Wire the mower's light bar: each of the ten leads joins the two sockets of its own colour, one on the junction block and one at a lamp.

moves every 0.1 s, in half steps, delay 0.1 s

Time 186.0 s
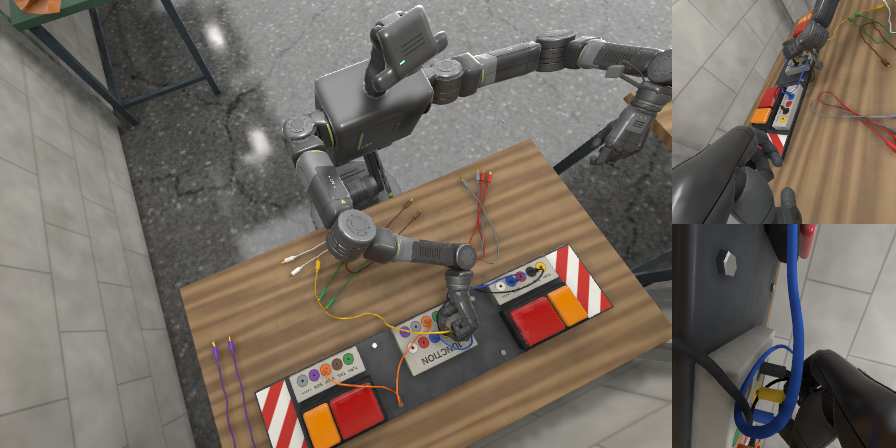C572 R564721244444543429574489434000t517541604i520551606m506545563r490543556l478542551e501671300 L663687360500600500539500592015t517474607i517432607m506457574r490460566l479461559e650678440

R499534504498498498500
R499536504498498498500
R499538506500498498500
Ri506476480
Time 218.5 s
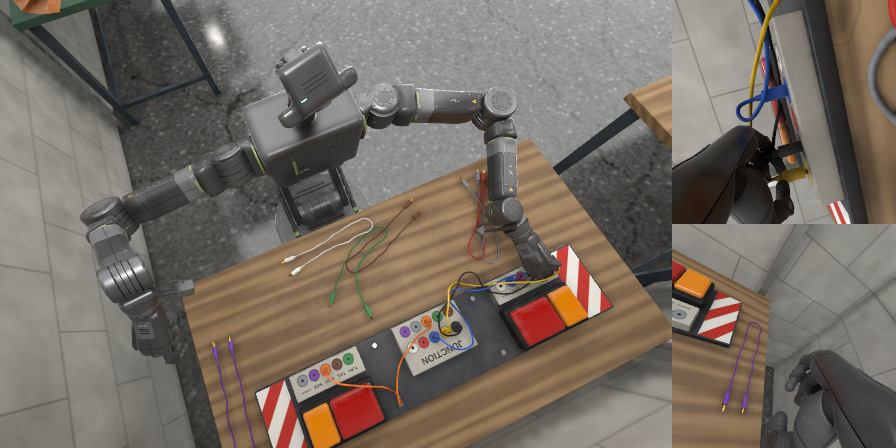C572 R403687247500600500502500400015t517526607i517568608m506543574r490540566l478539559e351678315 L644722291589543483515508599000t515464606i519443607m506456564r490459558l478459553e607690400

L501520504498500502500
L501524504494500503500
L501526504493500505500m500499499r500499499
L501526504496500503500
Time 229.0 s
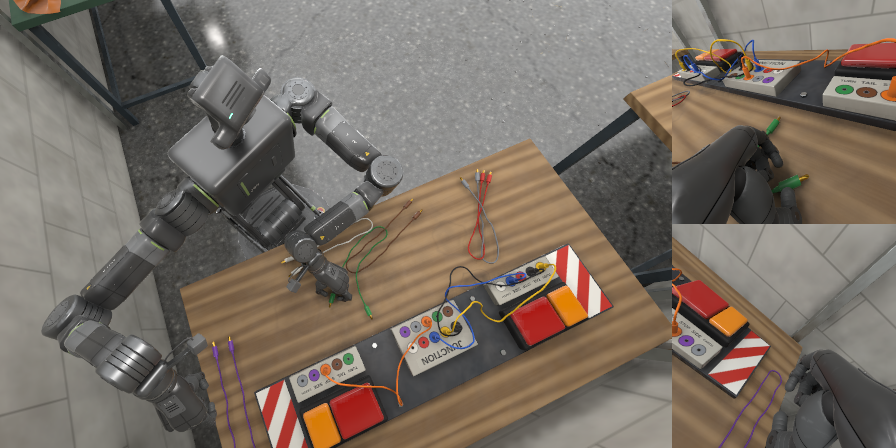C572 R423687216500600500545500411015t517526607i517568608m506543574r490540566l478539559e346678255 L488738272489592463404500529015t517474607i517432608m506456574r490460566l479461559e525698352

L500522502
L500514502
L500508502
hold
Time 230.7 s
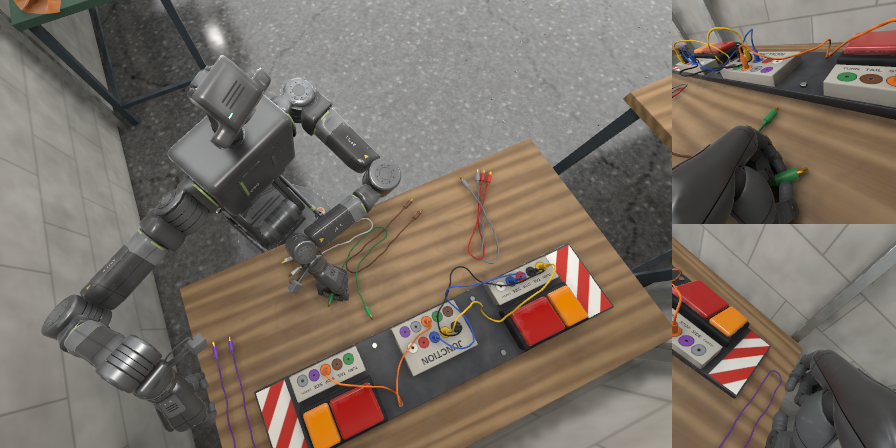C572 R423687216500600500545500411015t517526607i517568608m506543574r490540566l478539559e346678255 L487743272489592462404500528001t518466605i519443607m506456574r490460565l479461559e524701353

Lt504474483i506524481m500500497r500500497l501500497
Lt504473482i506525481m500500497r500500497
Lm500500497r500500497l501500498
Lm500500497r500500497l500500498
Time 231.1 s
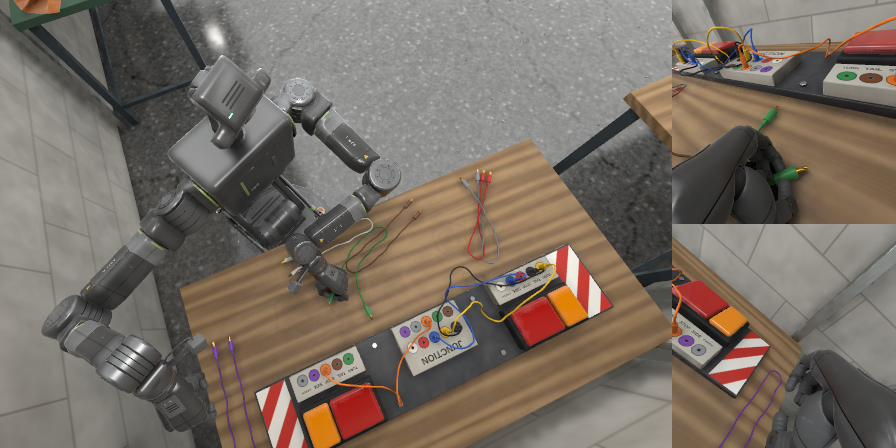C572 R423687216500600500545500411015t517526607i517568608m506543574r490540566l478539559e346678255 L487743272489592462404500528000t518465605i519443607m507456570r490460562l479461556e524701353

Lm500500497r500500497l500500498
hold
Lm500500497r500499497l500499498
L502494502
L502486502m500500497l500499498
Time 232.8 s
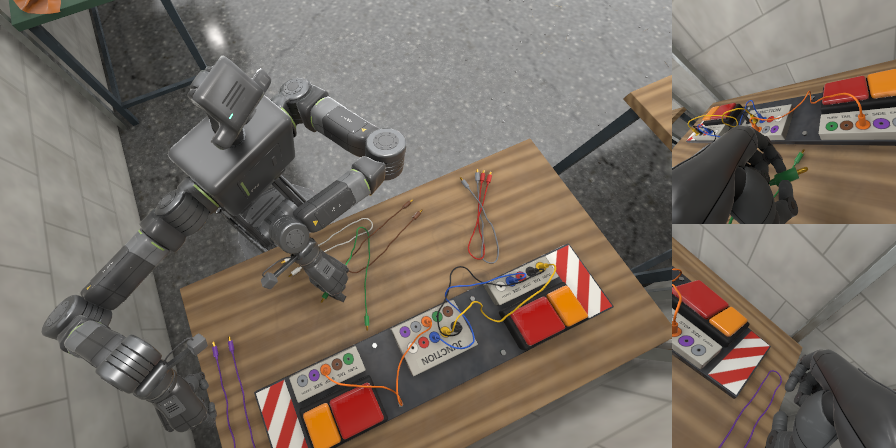C572 R423687216500600500545500411015t517526607i517568608m506543574r490540566l478539559e346678256 L487698272498598482417509555001t518466606i519443607m507455562r490457555l478457550e522663351

L498384502513528478500e459394521
L498384502511528477500t502487493i503513493l500501501e451386532
L496382503509528477500e442388539
L495384505507526475500e441406537
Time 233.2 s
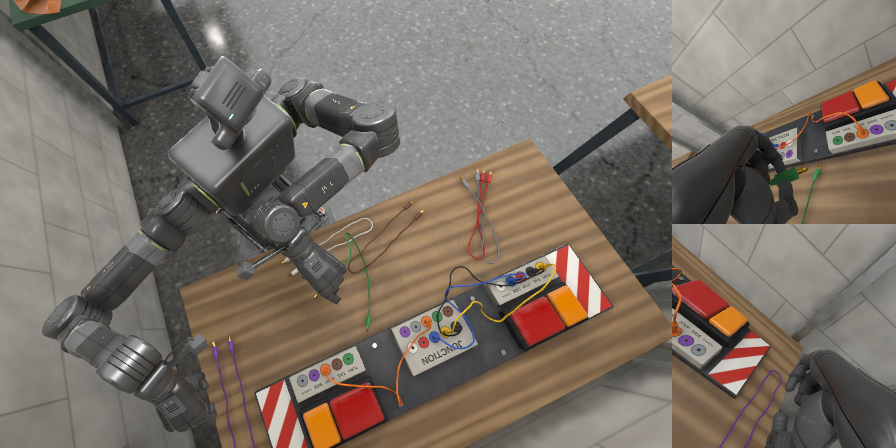C572 R423687216500600500545500411015t517526607i517568608m506543574r490540566l478539559e346678255 L487671272513599492434514573001t518466606i518443608m507455562r490457555l478458551e512636358

L495384505505526474500e441422533
L496382503505526474500e446440525
L495384505503526474500e455458516
L495384505501528474500t502485491i503514491m500500501l501500500e460468511
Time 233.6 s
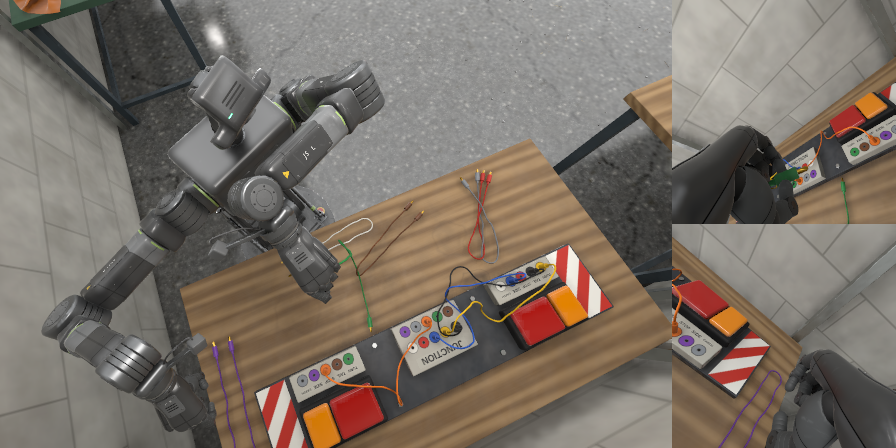C572 R423687216500600500545500411015t517526607i517568608m506543574r490540566l478539559e346678255 L486647273529595493452521585001t518466606i518444608m507455562r490456555l477458551e501623364

L495386507502528472500t502482489i504517489e460474511
L497384510500528472500t502485492i503514491e460474509
L495386509498526471500t502483490i504516489e462476509
L495390509496526471500t502480488i504519487e464478509
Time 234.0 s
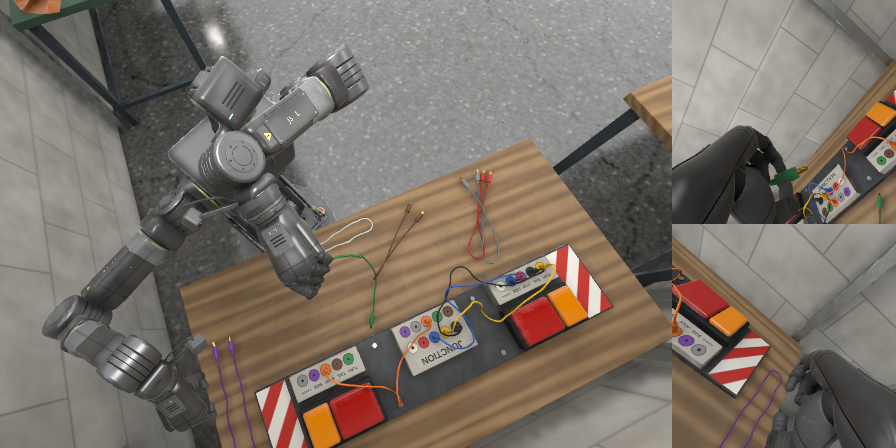C572 R423687216500600500545500411015t517526607i517568608m506543574r490540566l478539559e346678255 L486623273545588486474527593001t518466606i519444608m507455563r490456555l478458551e494618366

L495394509494528471500t503477485i505521485e466482510
L496398512492528471500t503475483i505523483
L496400512490528470500t504473480i506525480e473482519
L496406514488526472500e475480523
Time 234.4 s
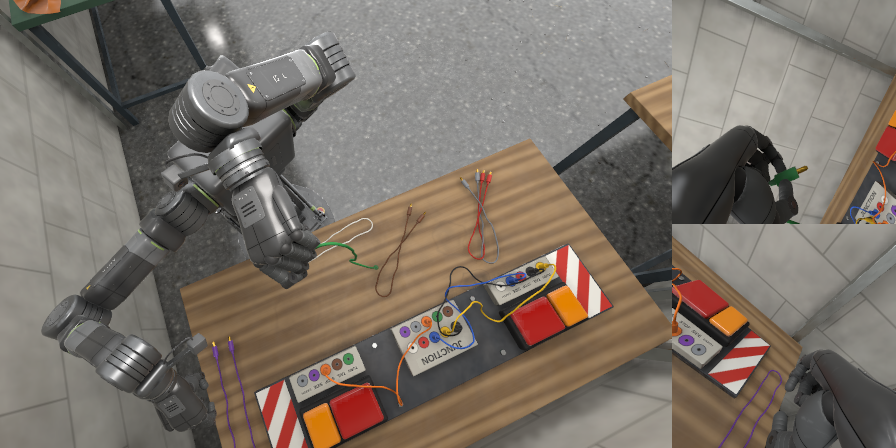C572 R423687216500600500545500411015t517526607i517568608m506543574r490540566l478539559e346678255 L485601274558577473499534594001t518465606i519444608m507455563r490456555l478458551e488614369

L496412516485526474500e485484522
L496416516483526474500e498490518
L498422516481526475500e510492517
L498428516481526477500e520498515
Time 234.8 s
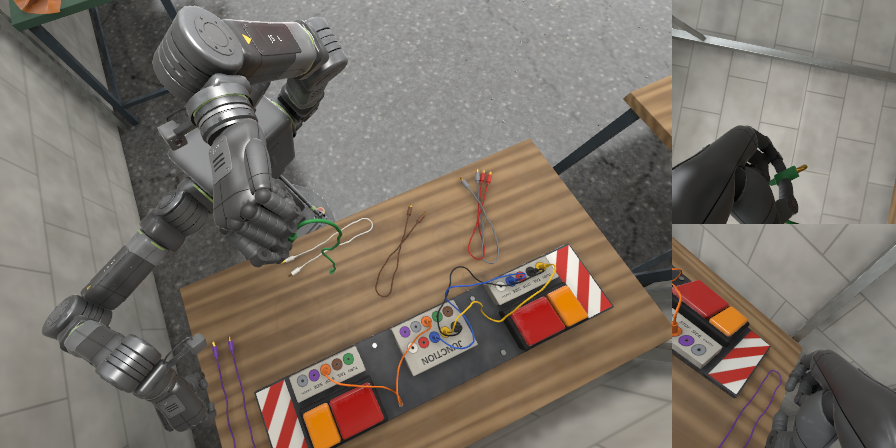C572 R423687216500600500545500411015t517526607i517568608m506543574r490540566l478539559e346678255 L484583276565561454523541588001t519465606i519443608m507455563r490456555l478458551e487611374

L498438516479526477500
L498444518477526479500
L497454520476526481500
L497458522474526482500
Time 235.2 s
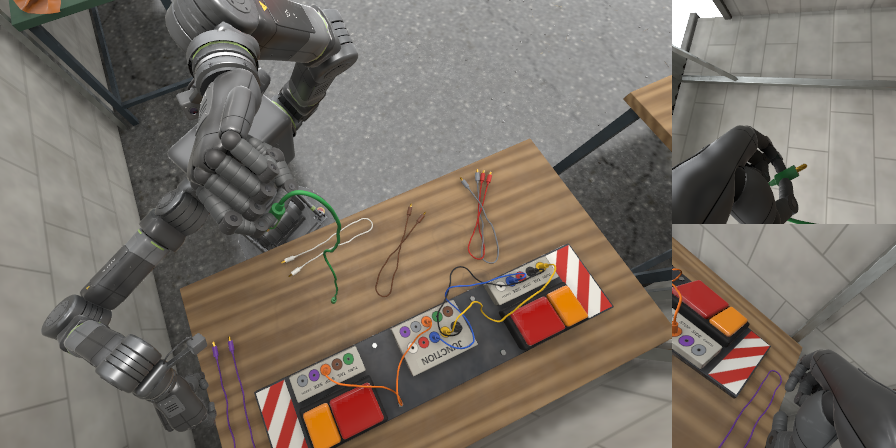C572 R423687216500600500545500411015t517526607i517568608m506543574r490540566l478539559e346678255 L483570278562543435546548575001t519464606i519443608m507455563r490456555l478458551e495612378

L495466522472524486500t503476483i506524481
L495474526471524488500t502479486i505521484m500500499r500500499l500499499
L492484529473522490500t501483490i504518488m500499497r500499498
L492492533477520493500t500487493i503514491m500499498l500499499
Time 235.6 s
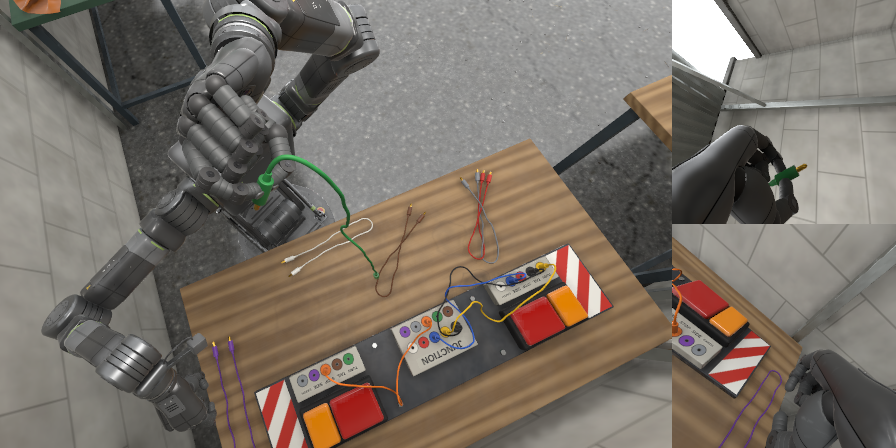C572 R423687216500600500545500411015t517526607i517568608m506543574r490540566l478539559e346678255 L482563281555525420561554558001t519465606i519443608m507455563r490456555l478458551e503614382

L493496525486512496500t500488494i503513492r500499500
Lm500501501r500500501l501501501
hold
hold
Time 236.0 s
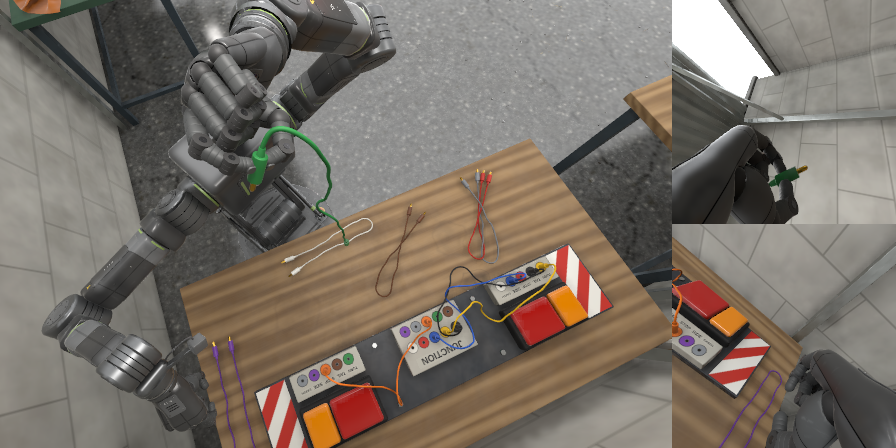C572 R423687216500600500545500411015t517526607i517568608m506543574r490540566l478539559e346678255 L481562285548514413567558546002t518466606i518444608m507454561r490456555l478457550e510617386

hold
L501498504
hold
L501496506
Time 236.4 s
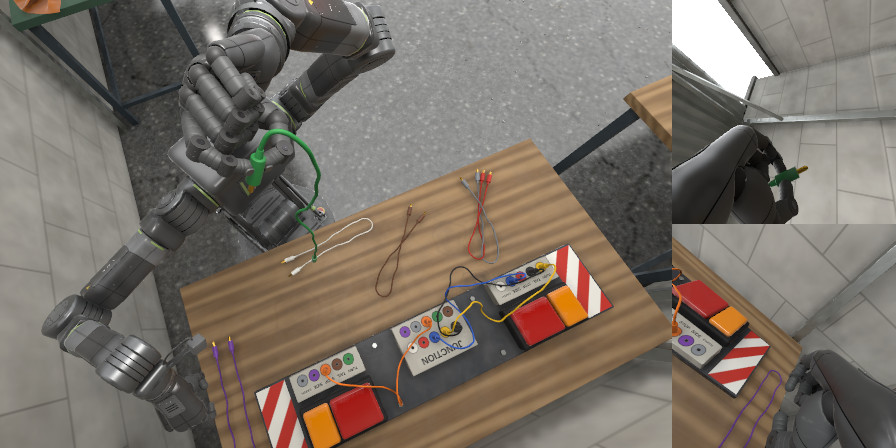C572 R423687216500600500545500411015t517526607i517568608m506543574r490540566l478539559e346678255 L480562285548514413567558546001t518466606i518444608m507455562r490456555l478458551e510617386

hold
L501498504
hold
hold
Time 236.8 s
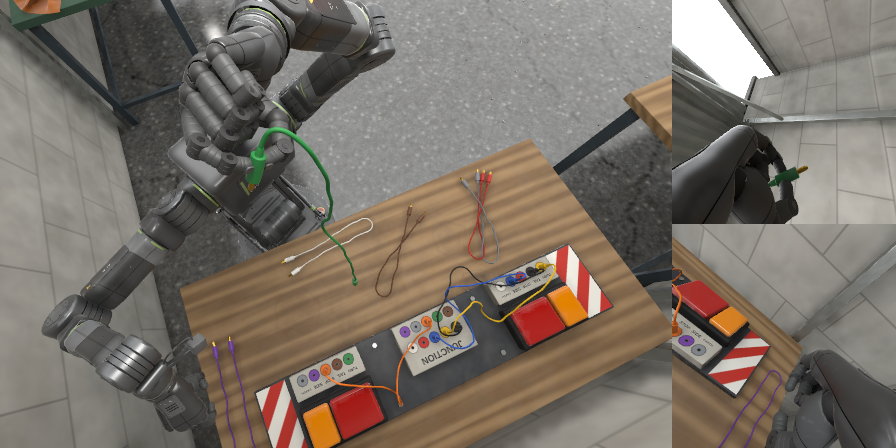C572 R423687216500600500545500411015t517526607i517568608m506543574r490540566l478539559e346678255 L480562285548514413567558546001t518466606i518444608m507455562r490456555l478458551e510617386

L501498504
hold
hold
hold
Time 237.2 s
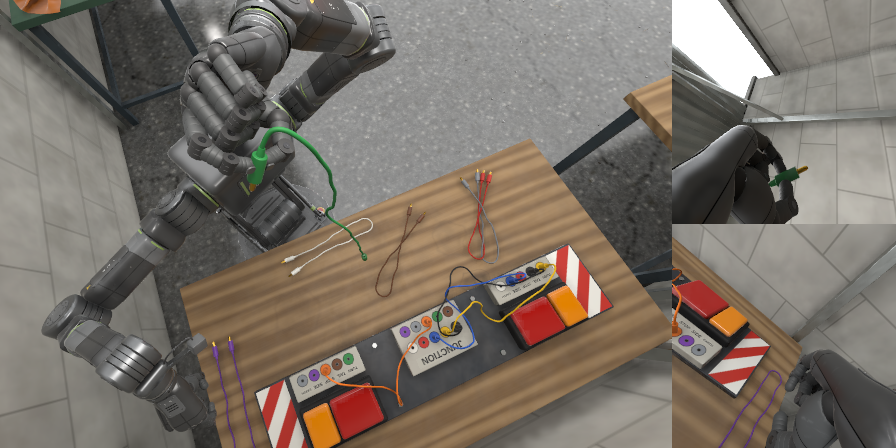C572 R423687216500600500545500411015t517526607i517568608m506543574r490540566l478539559e346678255 L481562285548514413567558546001t518466606i519444608m507455562r490456555l478458551e510617386

hold
hold
hold
hold
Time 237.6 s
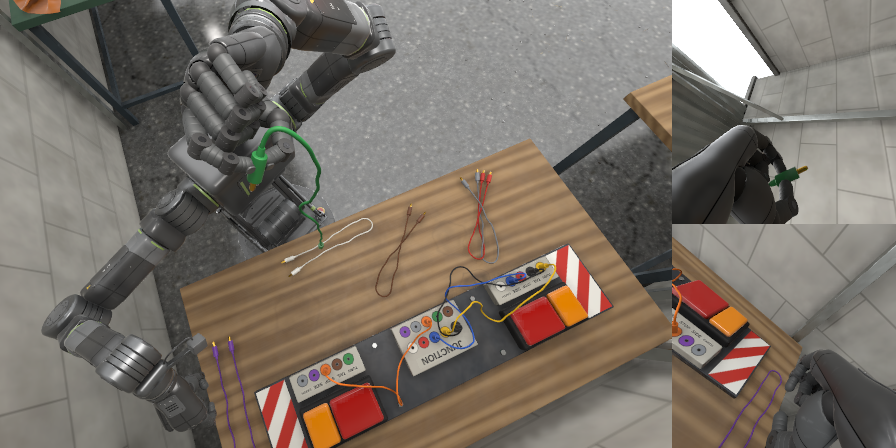C572 R423687216500600500545500411015t517526607i517568608m506543574r490540566l478539559e346678255 L481562285548514413567558546001t518466606i519444608m507455562r490456555l478458551e510617386

hold
hold
hold
hold
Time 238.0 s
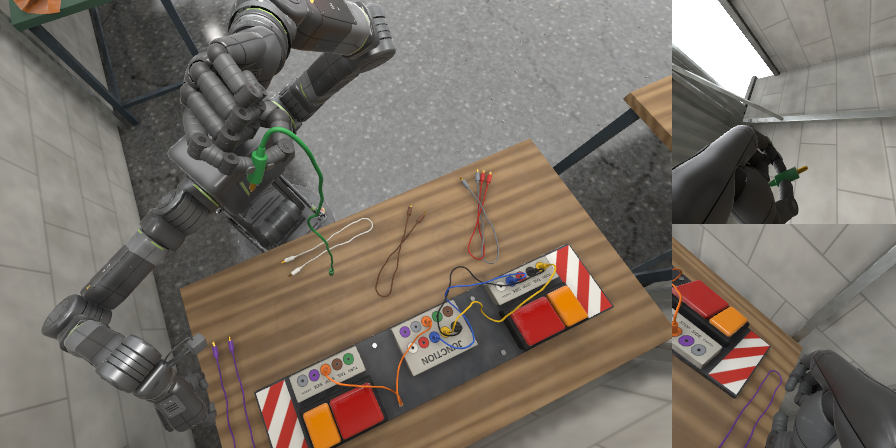C572 R423687216500600500545500411015t517526607i517568608m506543574r490540566l478539559e346678255 L481562285548514413567558546001t518466606i519444608m507455562r490456555l478458551e510617386

hold
hold
hold
hold
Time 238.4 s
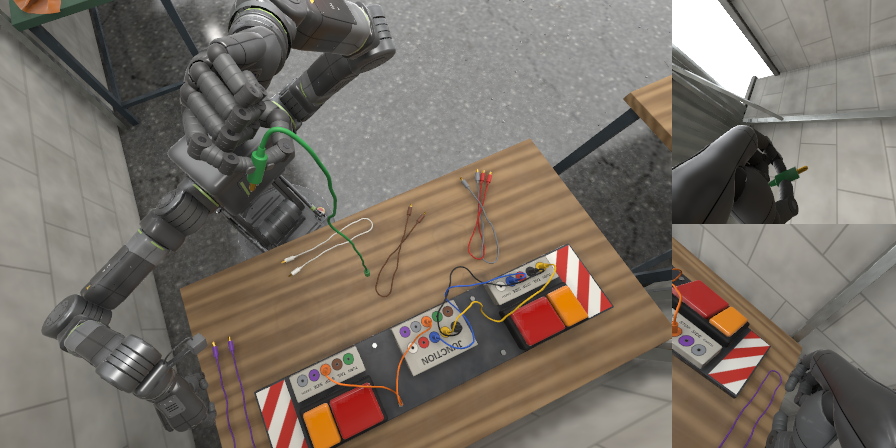C572 R423687216500600500545500411015t517526607i517568608m506543574r490540566l478539559e346678255 L481562285548514413567558546001t518466606i519444608m507455562r490456555l478458551e510617386

hold
hold
hold
hold
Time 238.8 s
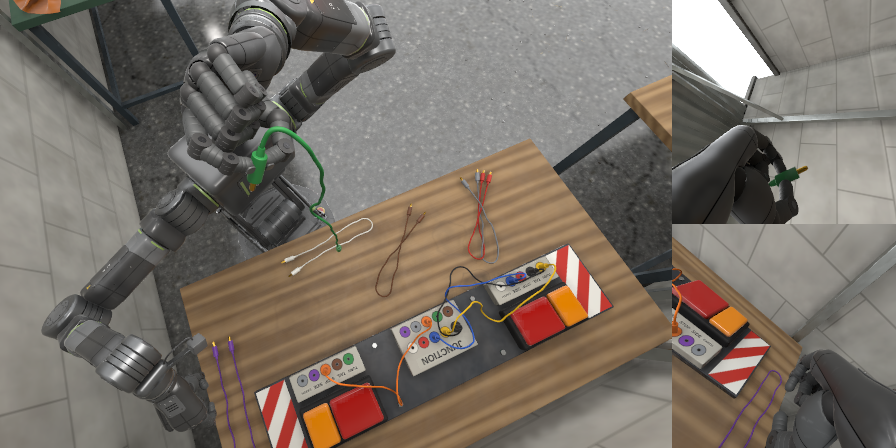C572 R423687216500600500545500411015t517526607i517568608m506543574r490540566l478539559e346678255 L481562285548514413567558546001t518466606i519444608m507455562r490456555l478458551e510617386

hold
hold
hold
hold
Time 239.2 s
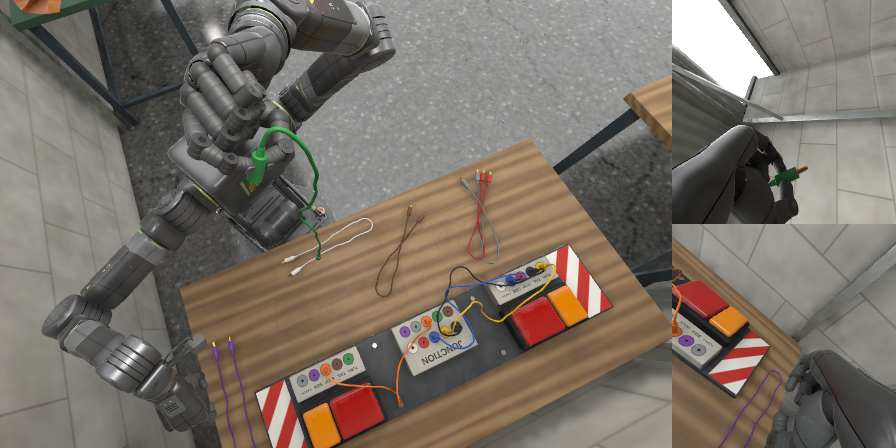C572 R423687216500600500545500411015t517526607i517568608m506543574r490540566l478539559e346678255 L481562285548514413567558546001t518466606i519444608m507455562r490456555l478458551e510617386

hold
hold
hold
hold
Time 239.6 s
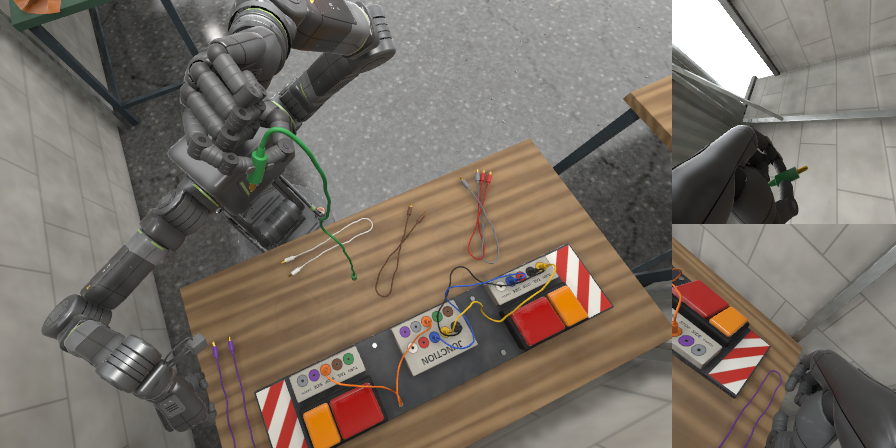C572 R423687216500600500545500411015t517526607i517568608m506543574r490540566l478539559e346678255 L481562285548514413567558546001t518466606i519444608m507455562r490456555l478458551e510617386

hold
L502536500
L503576494e538522517
L508604485502502498500e547532514
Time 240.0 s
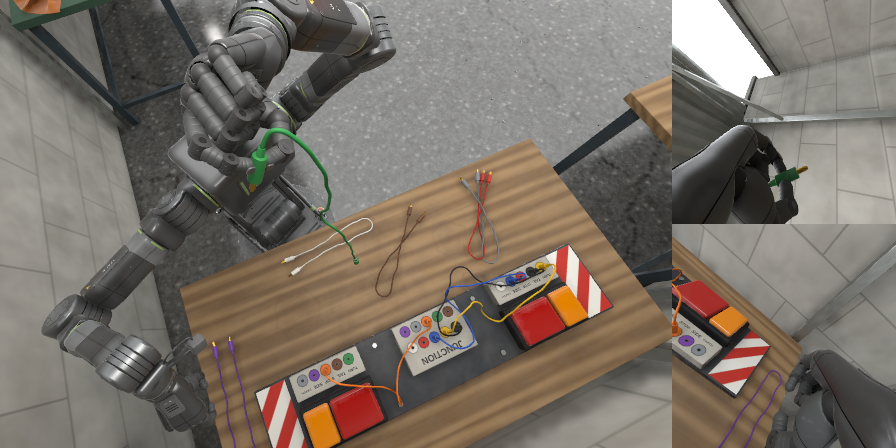C572 R423687216500600500545500411015t517526607i517568608m506543574r490540566l478539559e346678255 L480564285548514413567558546001t518466606i519444608m507455562r490456555l478458551e512618387

L511606479507504495500t502484491i504515490m500500501r500501500e544536504
L512608471509504493500t502481488i504518487e540540491
L513604465509506491500t503479486i505520485e534538484
L515604460511506491500t503476484i505522483e531538482
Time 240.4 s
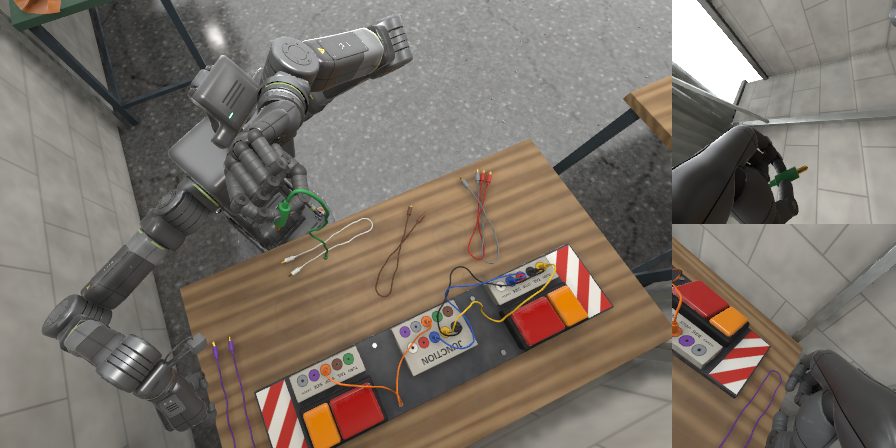C572 R423687216500600500545500411015t517526607i517568608m506543574r490540566l478539559e346678255 L482586280547515413570554547001t518466606i519444608m507455562r490457556l478458551e521625388

L515600460511506489500
L518600458511506489500t501481489i504519487m500500499r500499499l500499499
L516596456511506489500t501485492i503515490m500499498
L516598452513506490500t501488494i503513492m500500499
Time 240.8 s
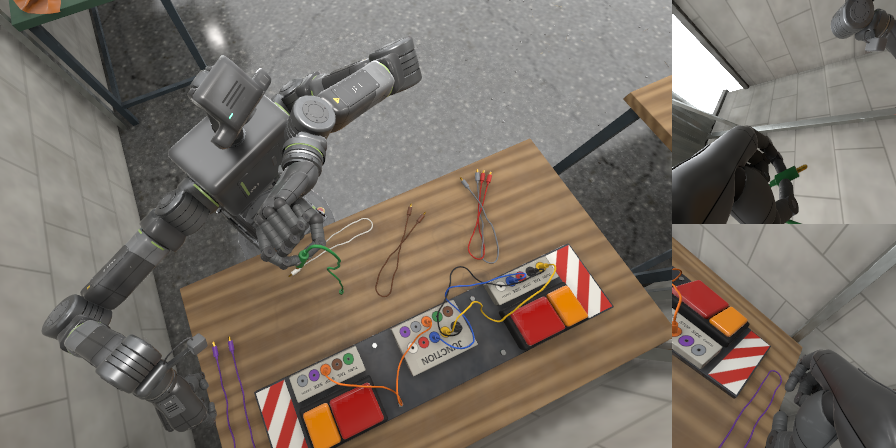C572 R423687216500600500545500411015t517526607i517568608m506543574r490540566l478539559e346678255 L486610270544520412576544548001t518465606i519444608m507455562r490457555l478458550e529636383

L516596452513506490500
L518596452511506489500e509530475
L518596452512506487500e504526472
L518596452512506487500t501487493i503513492m500500501r500500501l501501501
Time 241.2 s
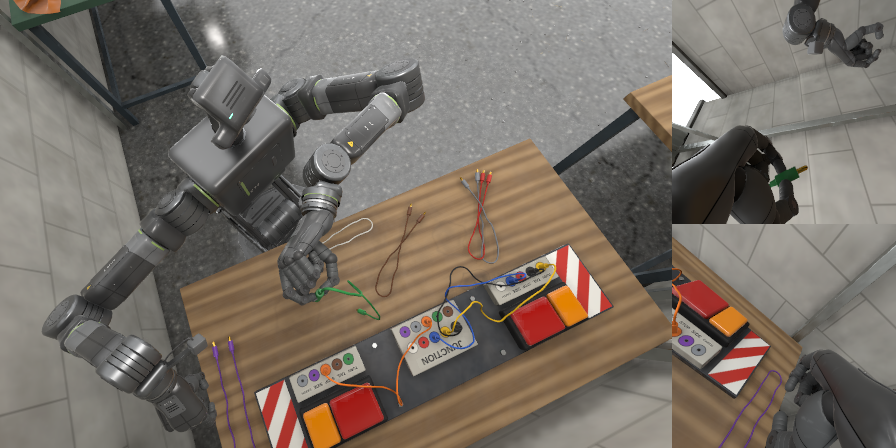C572 R423687216500600500545500411015t517526607i517568608m506543574r490540566l478539559e346678255 L489628260542524412580535548001t518466606i518444608m507455561r490456555l478457550e530641378

L516596452511506489500
L516596452511506489500
L516594454512504487500
L516596454512504487500
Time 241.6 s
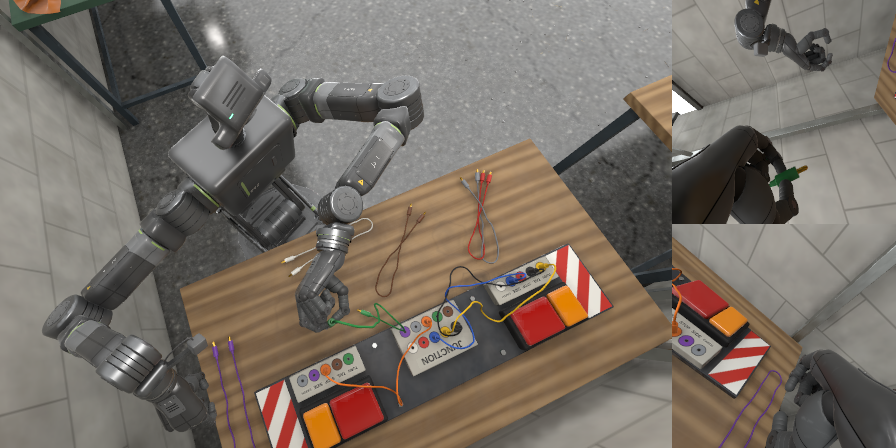C572 R423687216500600500545500411015t517526607i517568608m506543574r490540566l478539559e346678255 L493649250540528413585524547001t518466606i519444608m507455562r490456556l478458551e531648372

L516596456511504489500
L516600456511504489500
L516600458511504489500
L513600461510504489500
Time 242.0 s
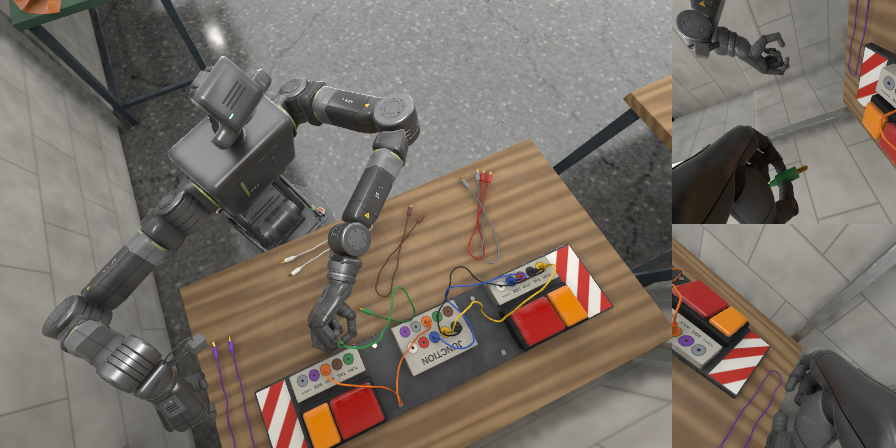C572 R423687216500600500545500411015t517526607i517568608m506543574r490540566l478539559e346678255 L496670240540532414588513546001t518466606i519444608m507455562r490456556l478458551e529653364

L513602465510504489500
L512604469509504491500
L510602473507502493500
L507598481505502495500
